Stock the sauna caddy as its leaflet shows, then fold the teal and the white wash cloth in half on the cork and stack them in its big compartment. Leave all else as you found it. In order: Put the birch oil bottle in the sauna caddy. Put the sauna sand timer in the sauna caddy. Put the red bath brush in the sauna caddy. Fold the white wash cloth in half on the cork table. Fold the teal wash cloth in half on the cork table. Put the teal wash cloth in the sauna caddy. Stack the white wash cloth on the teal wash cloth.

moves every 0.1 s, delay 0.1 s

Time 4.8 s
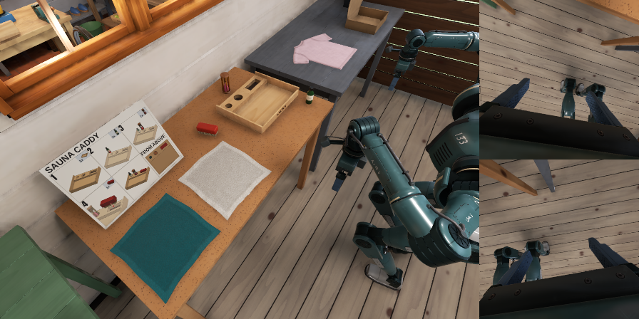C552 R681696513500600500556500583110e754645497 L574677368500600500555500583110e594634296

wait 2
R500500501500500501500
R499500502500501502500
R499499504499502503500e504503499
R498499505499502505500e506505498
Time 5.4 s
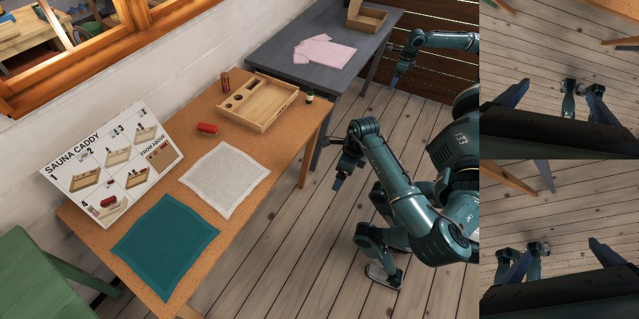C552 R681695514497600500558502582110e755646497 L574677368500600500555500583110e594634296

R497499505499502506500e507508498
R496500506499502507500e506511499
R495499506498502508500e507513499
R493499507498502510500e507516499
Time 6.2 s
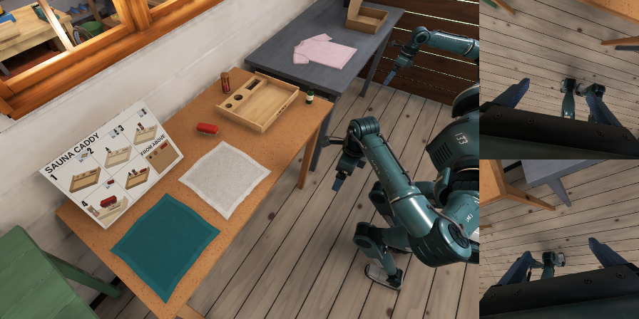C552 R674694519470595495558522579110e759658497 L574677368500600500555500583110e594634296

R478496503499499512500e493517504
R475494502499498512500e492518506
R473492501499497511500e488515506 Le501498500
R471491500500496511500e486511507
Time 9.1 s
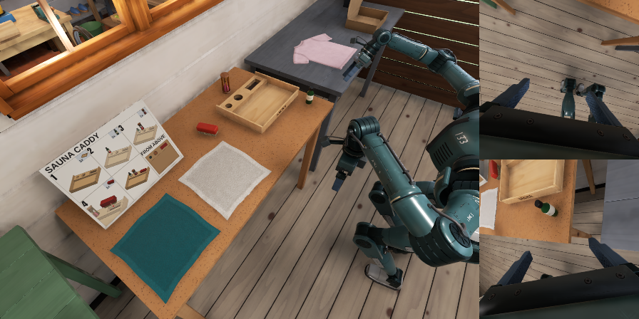C552 R615688515445582483532539587110e715667508 L574677368500600500556500583110e594633296

R458516494504501489500e446485493 Le500503499
R460512494507501488500e448481488 Le500500500
R465507496510502489500e451478485
R470501499512502490500e457476482
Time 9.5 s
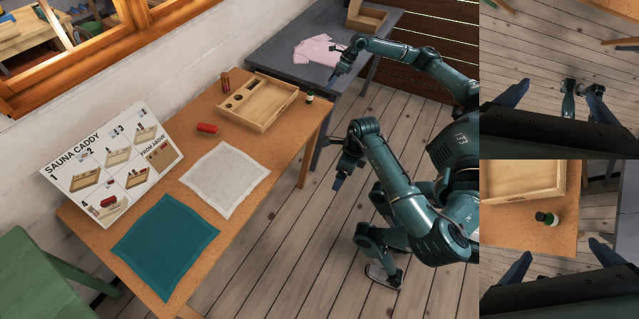C552 R598694513461592492539525589110e692659504 L574677368500600500555500583110e594634296

R475495501512503492500e462477481
R479492502512503494500e469481482
R484491502510502495500e476486484
R489491502508502496500e482487486
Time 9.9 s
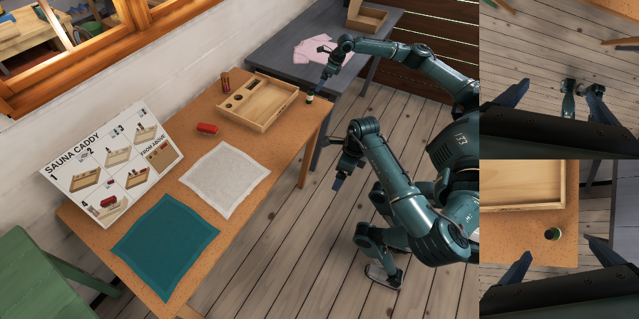C552 R589691514470595509543505590110e678651496 L574677368500600500555500583110e594634296

R493494502505502498500
R497497501
R500499500501500500500
hold
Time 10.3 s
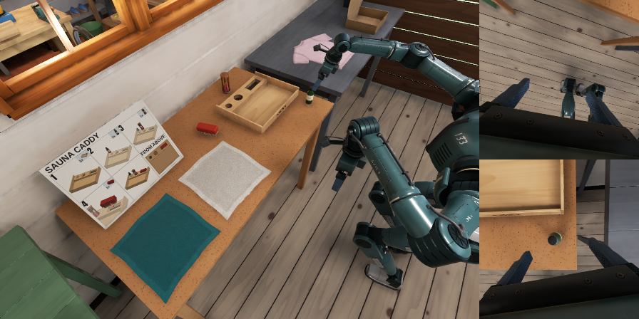C552 R587689514473595514545500589110e675648493 L574677368500600500555500583110e594634296

R500500500
R500500500500500500460
R500500500500500500460
R500500500500500500460
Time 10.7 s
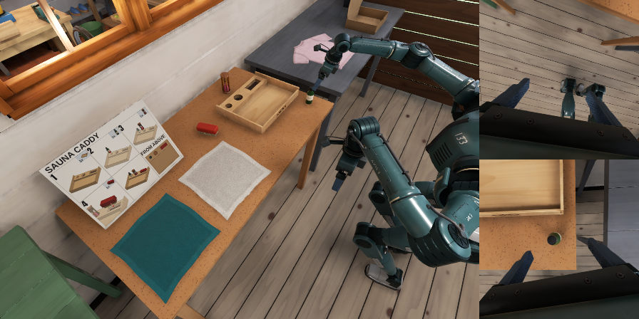C552 R587689514473595514545500589097e675648493 L574677368500600500555500583110e594634296

R500500500500500500467
hold
hold
hold
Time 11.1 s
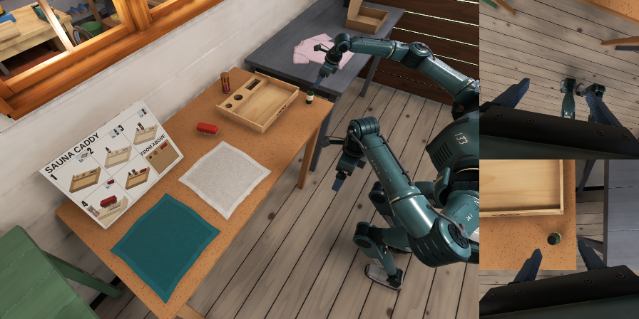C552 R587689514473595514545500589064e675648493 L574677368500600500555500583110e594634296

hold
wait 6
R497506499
R495513498
R492523497
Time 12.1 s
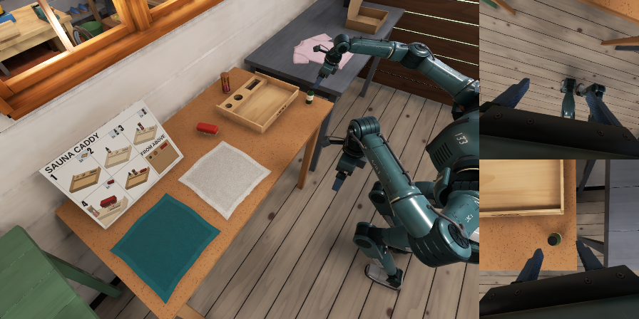C552 R586692514473595514545500589064e674650493 L574677368500600500555500583110e594634296

R490529497
R489531498
R491528501500500500460
R494522503
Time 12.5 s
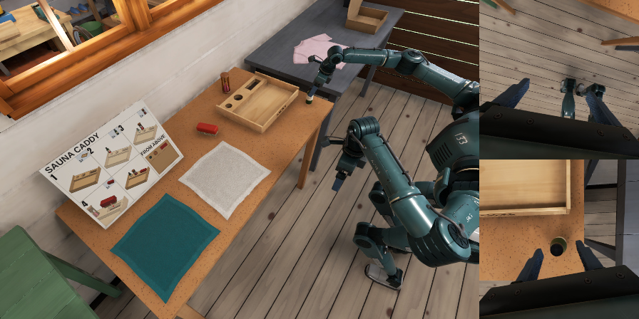C552 R582704513473595514545500589063e670656491 L574677368500600500555500583110e594634296

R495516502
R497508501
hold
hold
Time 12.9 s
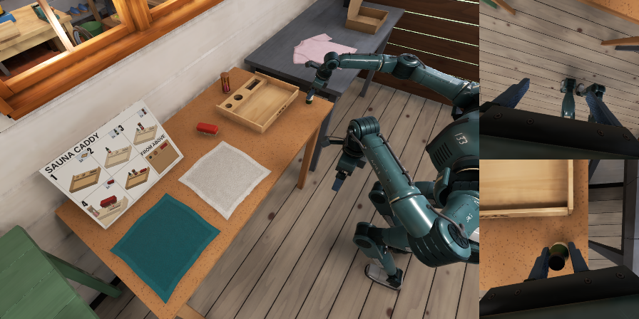C552 R580709514473595514545500589034e669658490 L574677368500600500555500583110e594634296

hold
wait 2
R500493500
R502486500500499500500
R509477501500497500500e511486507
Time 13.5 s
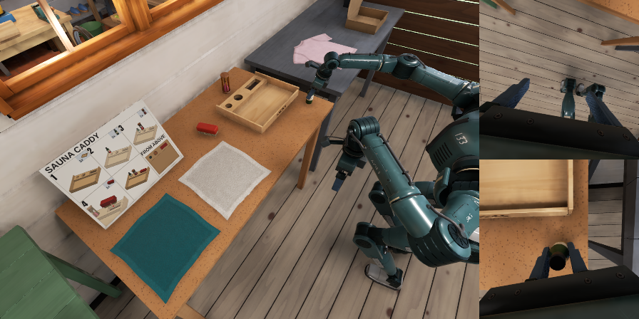C552 R580707514473595514545500589033e669657490 L574677368500600500555500583110e594634296

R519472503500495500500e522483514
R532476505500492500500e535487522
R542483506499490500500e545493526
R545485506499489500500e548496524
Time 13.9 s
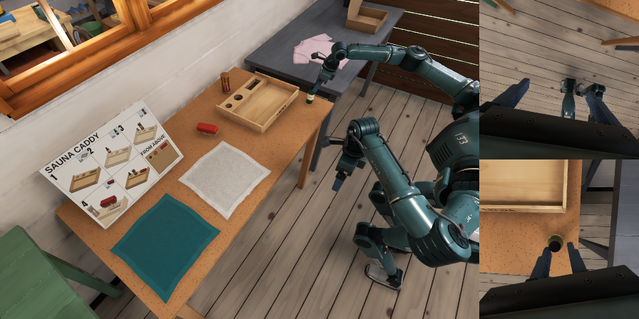C552 R591697515471595512536499593024e683652499 L574677367500600500555500583110e594634296

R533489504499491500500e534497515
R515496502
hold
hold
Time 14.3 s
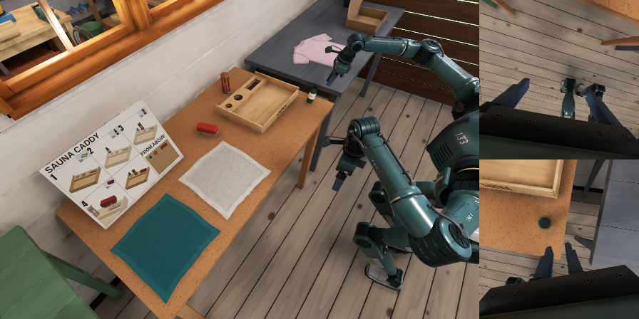C552 R602693517470595508527500596024e692651503 L574677368500600500555500583110e594634296

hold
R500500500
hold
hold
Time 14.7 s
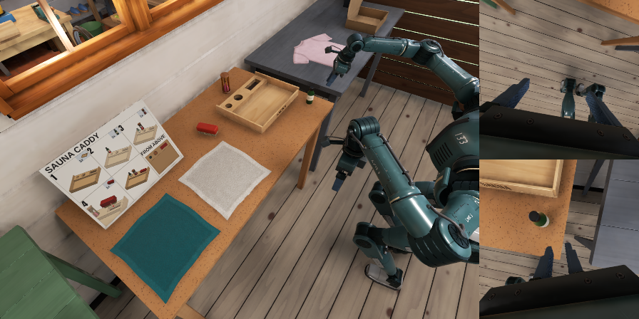C552 R602693517470595508527500596024e692651503 L574677368500600500555500583110e594634296

R493499498500502500540
R485498495500505500500
R473496490500509500500
R466494487501512500500
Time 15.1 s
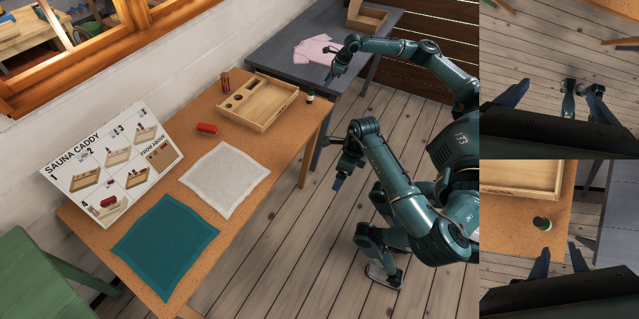C552 R595692515471595510534501594045e685650500 L574677368500600500555500583110e594634296

R470495489501511500500
R481497493500507500500
R491498497
R497499499500501500500
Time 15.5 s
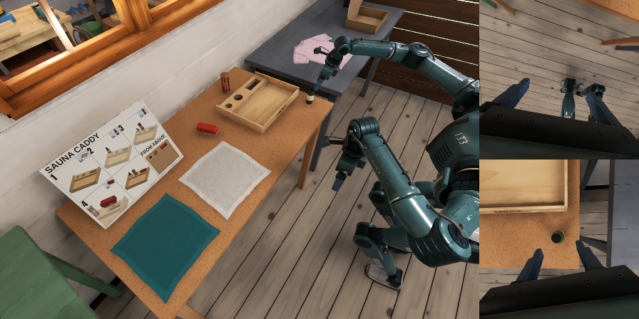C552 R586691511473595513544500590064e675649493 L574677368500600500555500583110e594634296

hold
hold
hold
R498506501
R496512502
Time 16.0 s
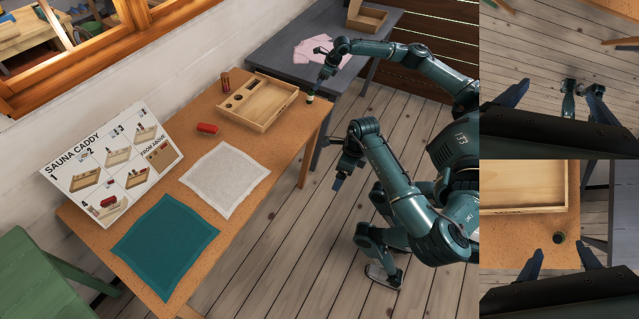C552 R586691511472595514545500589064e675650493 L574677368500600500555500583110e594634296

R494521503
R493526504
R492528503
R492526503500500500460e493510495
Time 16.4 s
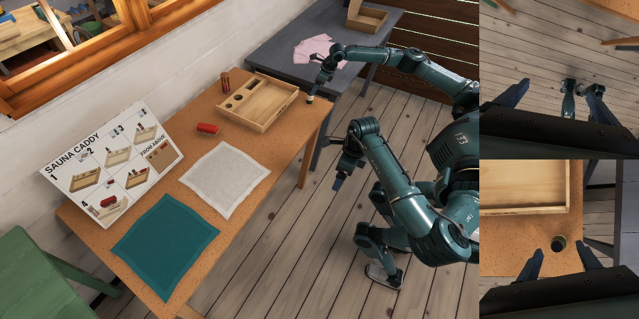C552 R583702513473595513545500589064e672655492 L574677368500600500555500583110e594634296

R494521503
R496514502
R498508501
hold
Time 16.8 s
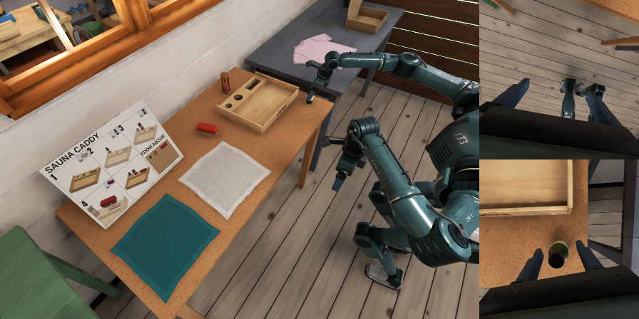C552 R581708514473595513545500589064e669658491 L574677368500600500555500583110e594634296

hold
hold
hold
hold
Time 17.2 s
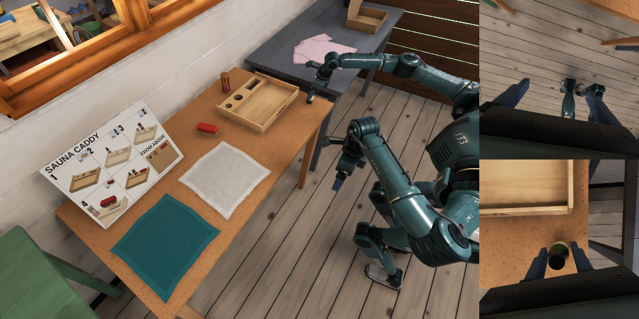C552 R581708514473595514545500589036e669658491 L574677368500600500555500583110e594634296

hold
hold
R500493500
R501486501
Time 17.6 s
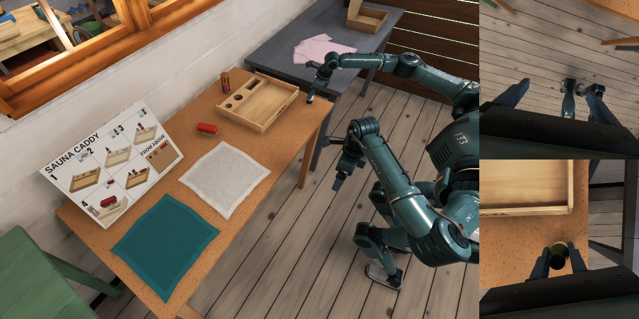C552 R581708514473595514545500589033e669657491 L574677368500600500555500583110e594634296

R508477501500498501500
R519472503500495500500
R532475505500492500500
R540482505500489500500
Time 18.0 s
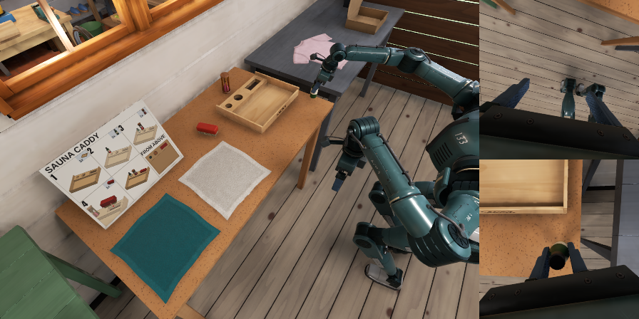C552 R589697515471595512539500592033e678653496 L574677368500600500555500583110e594634296

R545485506500488500500e547493523
R546486506500488499500e546493518
R544487506500489499500
R540488506499490500500
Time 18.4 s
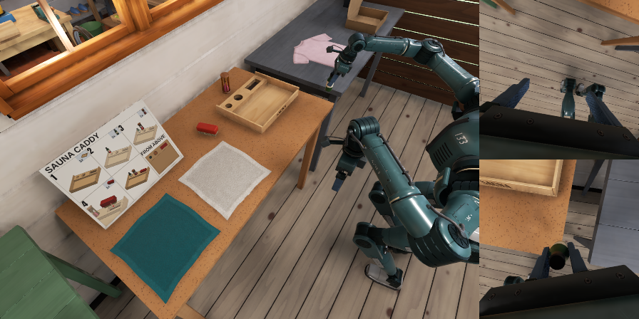C552 R608691518470595508522499597033e698651505 L574677368500600500555500583110e594634296

R529491504499492500500 L500500500
R518494502500495500500
R508497501
hold
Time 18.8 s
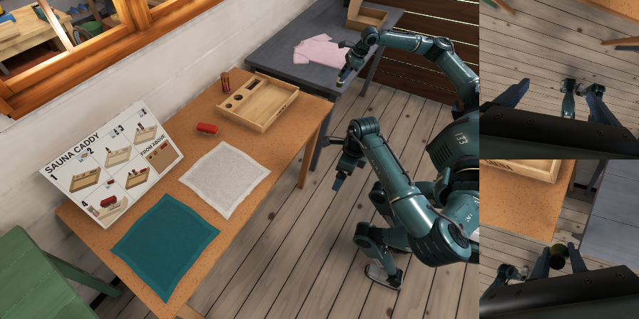C552 R617688519469595505514500599033e707651506 L574677368500600500555500583110e594634296

R500500500
hold
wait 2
B502501501
B507503503
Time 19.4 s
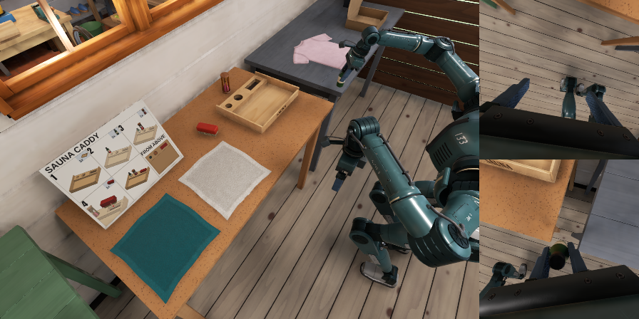C552 R617688519469595505514500599033e707651507 L574677367500600500555500583110e594634296

B515507506
B524510509
R499501500500499499500 B533514513
B540517516
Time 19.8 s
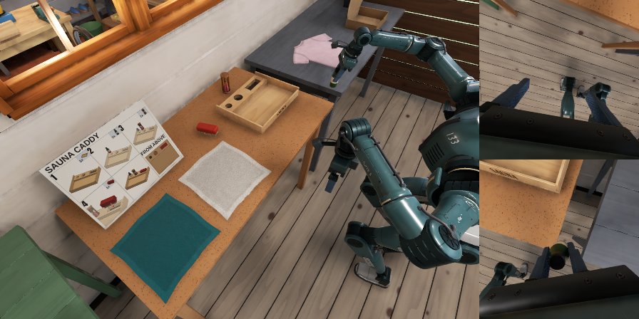C552 R603688519469595504511500599033e693651509 L564677366500600500553500585110e586634295

B545520518
B550522520
R500499500 B555524522
B559526523
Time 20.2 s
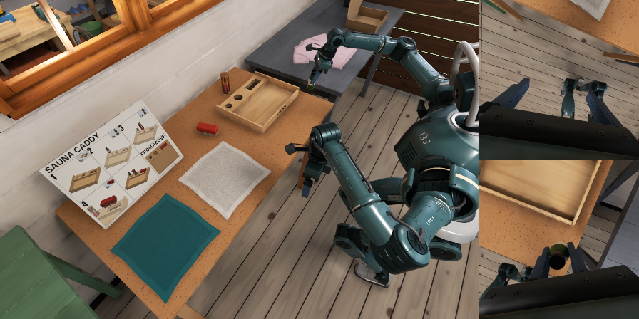C552 R571688517469595502505500600033e662651512 L542677362500600500548500588110e568634293

B562528524
B564529525
B564529526
B564528526
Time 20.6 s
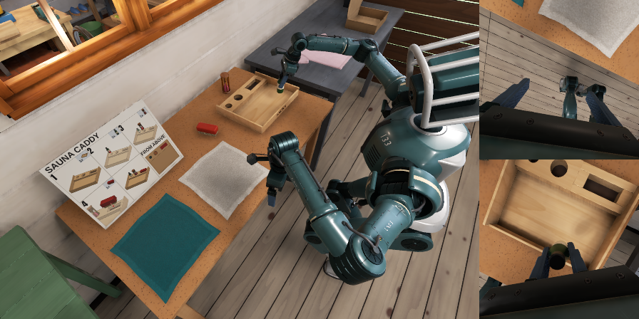C552 R531688511469595499497500600033e622651514 L513677355500600500541500591110e545634288

B562527525
B559526523
B556525522
B551523521
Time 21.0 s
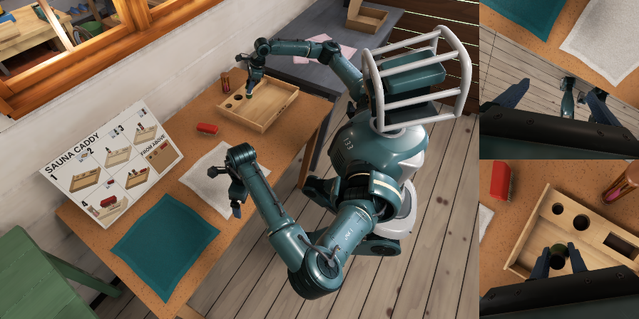C552 R494688504470595497490500600033e584651513 L487677347500600500535500594110e523634282

B546520519
B539517515
B533514512
B526511510
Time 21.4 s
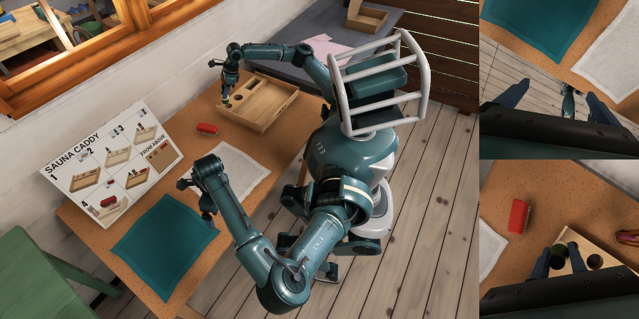C552 R469688497470595496485500599033e558651510 L470677340500600500530500595110e509634277

B517508507
B509504504
hold
hold
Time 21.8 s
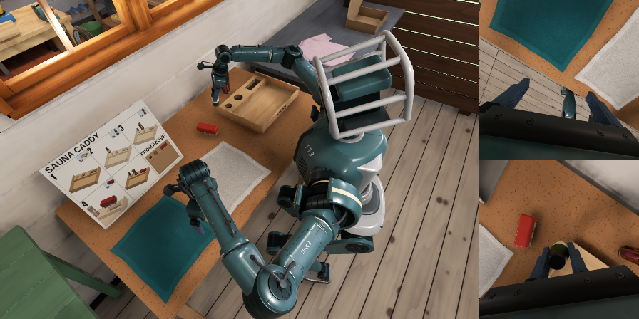C552 R461688495470595495484500599033e551651509 L465677338500600500529500596110e505634275

hold
hold
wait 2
R505501503
R510503508500499500500
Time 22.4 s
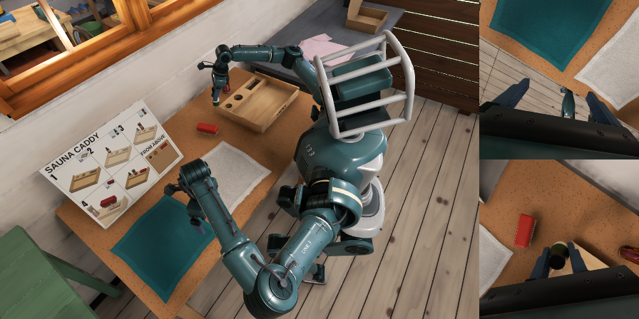C552 R462688495470595495484500599033e552651510 L465677338500600500529500596110e505634275

R518507514500498500500
R522510517500498500500
R517512512
R508512506
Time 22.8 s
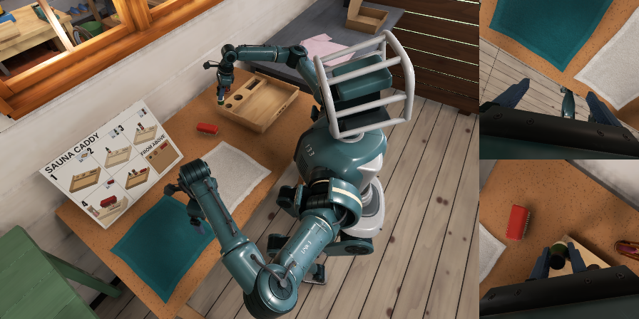C552 R470692501469595495482500598033e560654514 L465677338500600500529500596110e505634275

R502508501
hold
hold
hold
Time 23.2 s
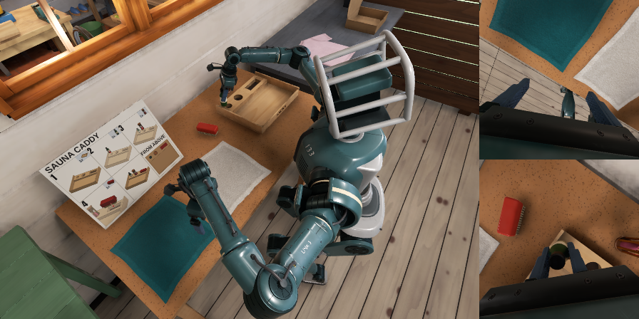C552 R471695501470595495482500598033e561655514 L465677338500600500529500596110e505634275

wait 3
R504500505
R508500510499500500500
R510500512
R509500511
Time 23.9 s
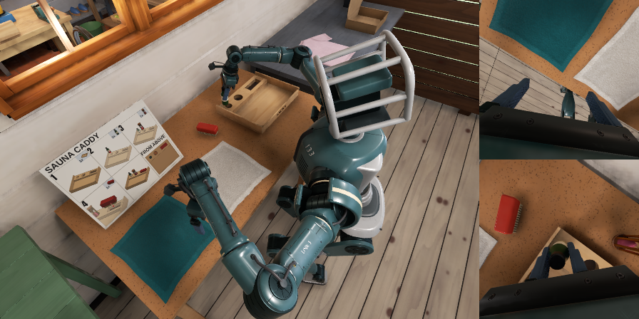C552 R473695505470595494482501598033e564656515 L465677338500600500529500596110e505634275

R506500506
hold
R500499500500500499500
hold
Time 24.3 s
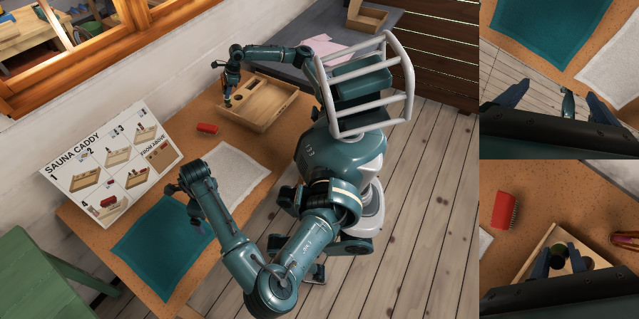C552 R475695506470595494482501598033e565656515 L465677338500600500529500596110e505634275

hold
R500500500
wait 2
R503506500500500501500
R505511500
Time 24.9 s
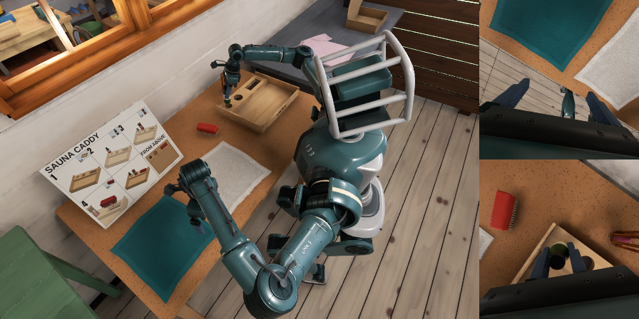C552 R475696506470595494482501598033e566656515 L465677338500600500529500596110e505634275

R504511500
R502508500
R500506500
R500506500
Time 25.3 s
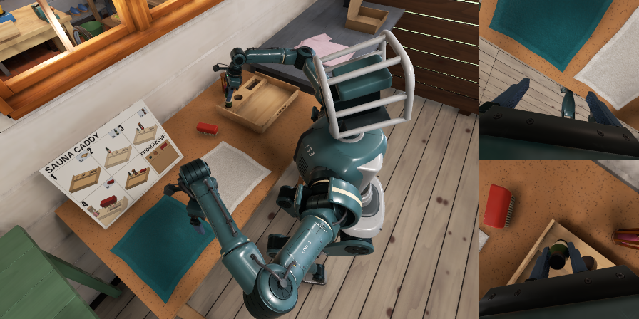C552 R476700507470595494482501598033e567658516 L465677338500600500529500596110e505634275

R500507500
R500509500
R500513500
R500515500e501500500
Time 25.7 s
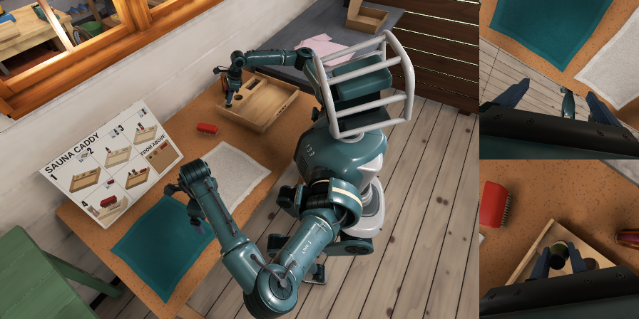C552 R476704506470595494482500598033e567659516 L465677338500600500529500596110e505634275

R501510500e500498500
Re500499500
hold
hold
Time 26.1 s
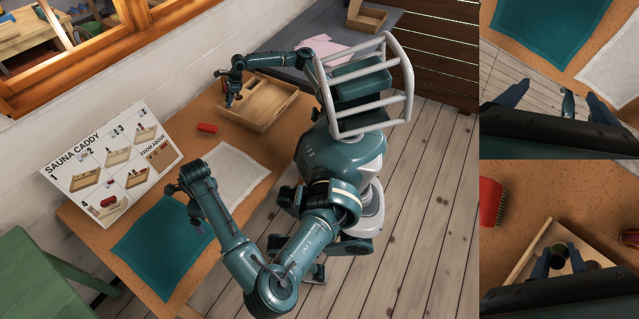C552 R476707506469595494482500598033e568659516 L465677338500600500529500596110e505635276

R500500500500500500519
hold
hold
hold
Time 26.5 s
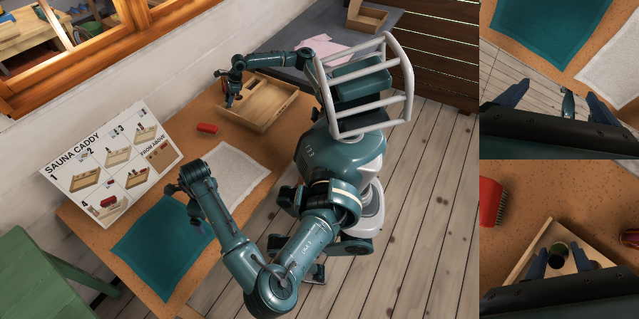C552 R476707507469595494482500598052e568659516 L465677338500600500529500596110e505635276

R500499500
R501494500
R502486501
R504474501
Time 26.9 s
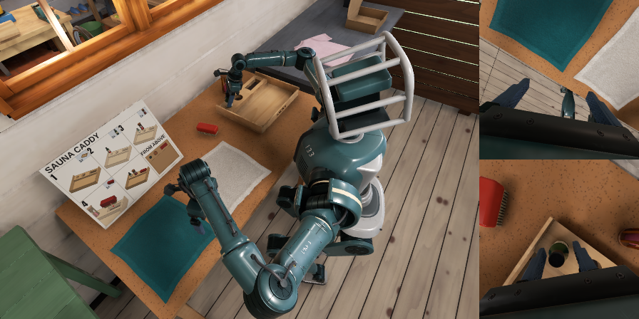C552 R477704507469595494482500598052e568658516 L465677338500600500529500596110e505635276

R506465503
R507463510500503498500
R506469519501506496526
R504482531501510495500
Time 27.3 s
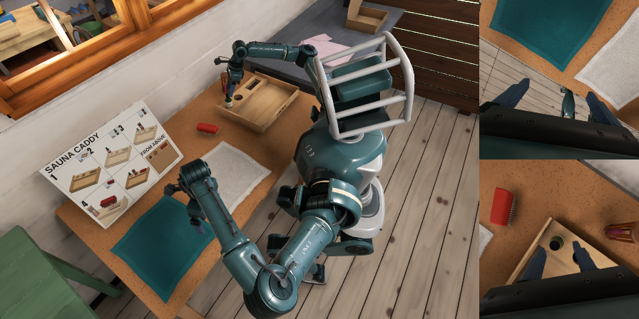C552 R479689511472596496486500599055e568654516 L465677338500600500529500596110e505635276

R502494541500513494500
R494500545500512494500
R486501544501510494500
R479501539501508496500e463491485
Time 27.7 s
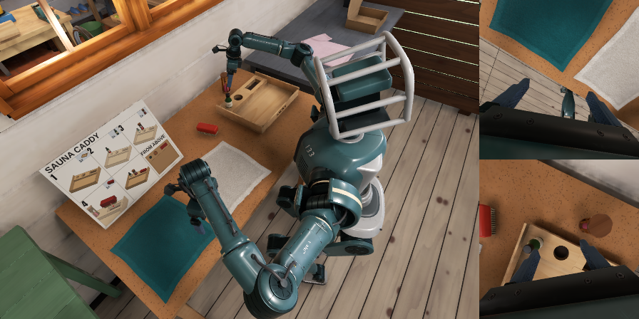C552 R477687529480598500503501600078e559652513 L465677338500600500529500596110e505635276

R476501533501506498500
R480500525501503499500
R486501517501502499500
R492500509
